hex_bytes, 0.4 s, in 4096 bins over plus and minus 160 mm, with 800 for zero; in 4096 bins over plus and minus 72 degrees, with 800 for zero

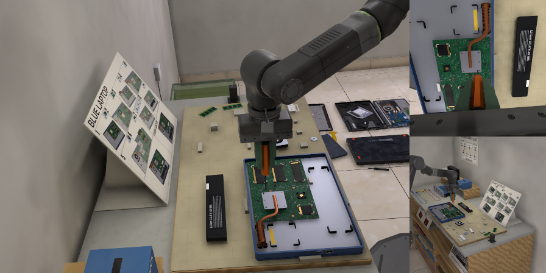R 81 580 751, 0 100 0, -100 0 -3, 17. Base. Camera 724, -5 55 83, 100 10 0

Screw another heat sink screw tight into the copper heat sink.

30B64276181D7FC56FFF9800800800
